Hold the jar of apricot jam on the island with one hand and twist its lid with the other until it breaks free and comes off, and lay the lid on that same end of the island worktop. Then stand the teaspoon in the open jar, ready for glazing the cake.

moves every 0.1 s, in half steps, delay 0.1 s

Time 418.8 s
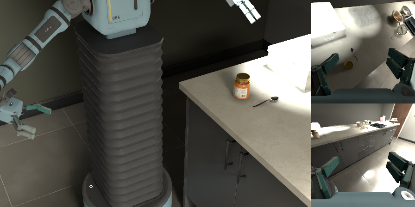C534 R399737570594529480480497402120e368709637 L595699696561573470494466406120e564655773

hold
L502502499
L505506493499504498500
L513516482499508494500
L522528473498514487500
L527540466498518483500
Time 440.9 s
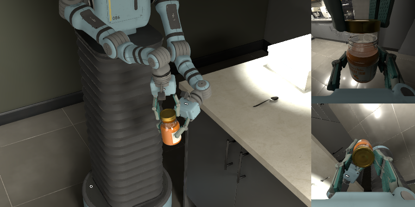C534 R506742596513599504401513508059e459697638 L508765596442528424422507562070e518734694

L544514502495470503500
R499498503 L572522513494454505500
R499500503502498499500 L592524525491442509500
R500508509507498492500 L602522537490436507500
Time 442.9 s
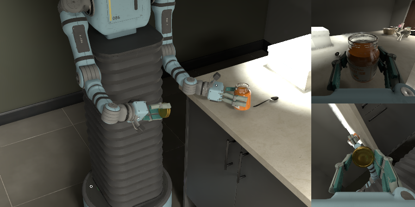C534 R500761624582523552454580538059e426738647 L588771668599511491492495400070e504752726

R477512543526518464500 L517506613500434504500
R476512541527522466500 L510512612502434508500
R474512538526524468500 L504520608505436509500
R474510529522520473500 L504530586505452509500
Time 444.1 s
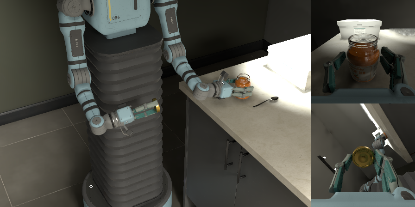C534 R492764634593483532492575565059e415750666 L592781699586518548548500412093e515750721

L497500499500500500504
L486494489
L469486480500500500513
L451476471
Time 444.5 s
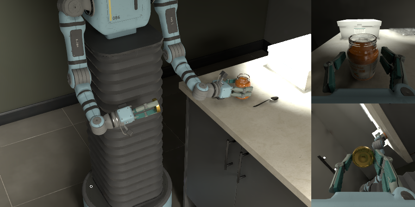C534 R492764634593483532491575565059e415750666 L589780697586518548548500412093e513750720

L440472466496498502516
L438482458480488515500
L442500449465478529497
L449520441455474543500
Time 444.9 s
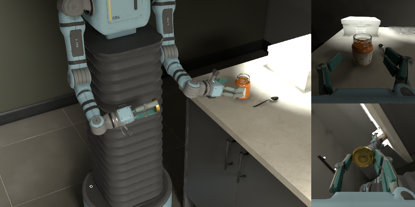C534 R492764634593483532492575565059e415750666 L579777690582528549553496415109e506750716

L455530435451474550496
L455530429451478557500
L450528425452482560497
L445522423453486562500
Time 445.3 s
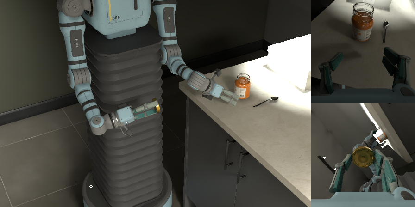C534 R492764634593483532491575565059e415750666 L569782677557569545568491428102e509745706

L439516421457490565500
L434510424458494567497
L430504430459496568495
L424494436460498570500
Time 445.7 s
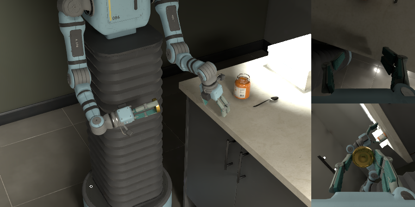C534 R492764634593483532492575565059e415750666 L554786659511597520574505433096e520739700

L423484443462498571497
L418476450466498574500
L415468458469496575500
L413460466471492575500
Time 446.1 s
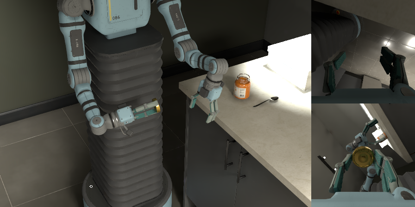C534 R492764634593483532491575565059e415750666 L537782649464593498567525430093e528737701

L416454471474490576496
L417448478478488579500
L420446480481486577500
L426444484486484577500
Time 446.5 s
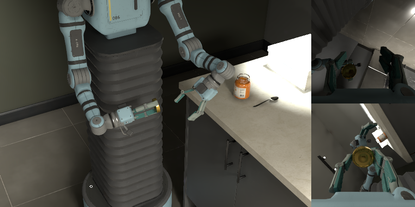C534 R492764634593483532491575565059e415750666 L520772643424562481554545429089e532737705

L434444485487482576500
L453454488492484563500
L470462490494486550500
L487478496498492530500
